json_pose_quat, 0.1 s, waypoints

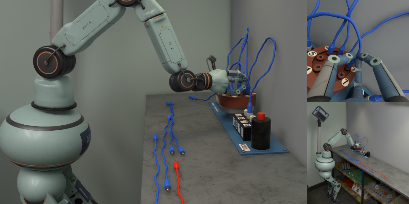R 662 -16 163, 93 35 -12, 36 -93 1, 1, tips 0 -14 147, 4 3 147, -5 5 142. Base. Camera 331 -1282 432, 0 97 -25, 100 -1 -5
{"arm": {"position": [0.662, -0.016, 0.163], "rotation": [0.115, -0.735, -0.140, -0.653], "gripper": 0.001, "thumb": [0.000, -0.014, 0.147], "index": [0.004, 0.003, 0.147], "middle": [-0.005, 0.005, 0.142]}, "base": [0.000, 0.000, 0.000]}

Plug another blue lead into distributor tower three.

{"arm": {"position": [0.662, -0.015, 0.158], "rotation": [0.116, -0.736, -0.139, -0.652], "gripper": 0.006, "thumb": [0.000, 0.004, 0.137], "index": [-0.019, -0.011, 0.128], "middle": [0.007, -0.004, 0.133]}, "base": [0.000, 0.001, 0.000]}
